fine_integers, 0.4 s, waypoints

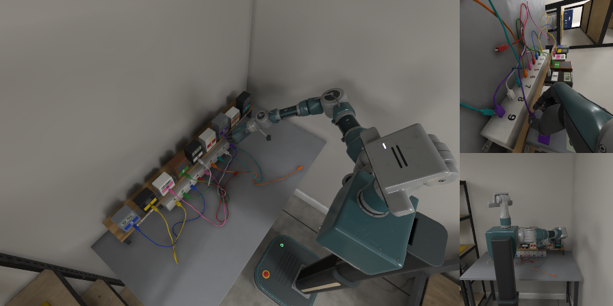R 654 -237 121, 70 -3 -71, 5 100 1, 6, tips 15 32 124, 15 62 126, 6 43 74, -10 40 66, -21 39 59. Base. Camera 226 383 1119, 31 -45 -83, -82 -57 0
65412,-23674,12054,600,23637,-112,626,1538,3162,12409,1538,6242,12569,637,4334,7433,-994,4044,6587,-2147,3890,5939,0,0,0

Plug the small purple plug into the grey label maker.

66139,-23259,10866,2636,22526,-1107,635,1521,3149,12409,1526,6287,12486,641,4321,7442,-995,4044,6597,-2056,3896,5869,-2,2,0
